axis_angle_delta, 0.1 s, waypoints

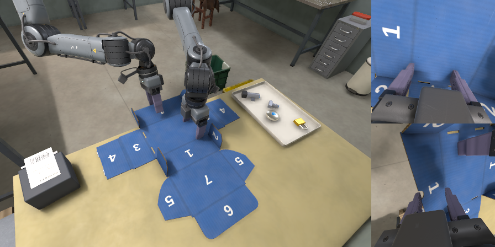R 479 -17 33, 37 -1 -93, 93 -1 37, 51. L 618 62 14, 0 0 -100, -100 0 0, 80. Base. Camera 974 -210 555, -54 36 -76, 52 86 4

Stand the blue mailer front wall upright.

right position: 1.1 0.0 1.8; rotation: 0.06 0.99 -0.13 3.8; gripper: 4.4
left position: -0.3 0.1 -0.9; rotation: -0.23 -0.72 0.65 0.4
base: 0.0 0.0 0.0
